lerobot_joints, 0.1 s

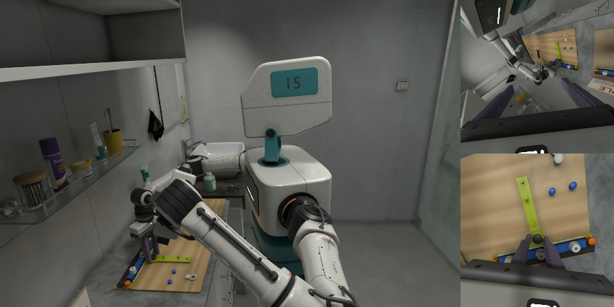R joints 80 30 -86 81 -99 88 -92, 529 -161 37, 0 0 -100, 60 80 0, 34. L joints 106 77 -70 111 145 -71 26, 381 170 424, 16 -86 -48, 39 50 -77, 128. Torso joints 381. Base. Camera 296 804 765, -11 -94 -33, -99 13 -7
{"right_j1.pos": 80.1, "right_j2.pos": 30.1, "right_j3.pos": -85.6, "right_j4.pos": 81.2, "right_j5.pos": -98.6, "right_j6.pos": 88.3, "right_j7.pos": -92.0, "right_grip.pos": 26, "left_j1.pos": 106.4, "left_j2.pos": 77.2, "left_j3.pos": -70.3, "left_j4.pos": 110.9, "left_j5.pos": 144.7, "left_j6.pos": -71.0, "left_j7.pos": 26.1, "left_grip.pos": 100, "t1.pos": 380.7, "forward.pos": 0.0, "left.pos": 0.0, "turn_left.pos": 0.0}

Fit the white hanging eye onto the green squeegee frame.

{"right_j1.pos": 81.9, "right_j2.pos": 30.4, "right_j3.pos": -84.7, "right_j4.pos": 81.9, "right_j5.pos": -97.2, "right_j6.pos": 90.4, "right_j7.pos": -91.6, "right_grip.pos": 26, "left_j1.pos": 106.3, "left_j2.pos": 77.2, "left_j3.pos": -70.4, "left_j4.pos": 110.9, "left_j5.pos": 144.7, "left_j6.pos": -70.9, "left_j7.pos": 26.1, "left_grip.pos": 100, "t1.pos": 380.8, "forward.pos": 0.0, "left.pos": -0.1, "turn_left.pos": 0.0}
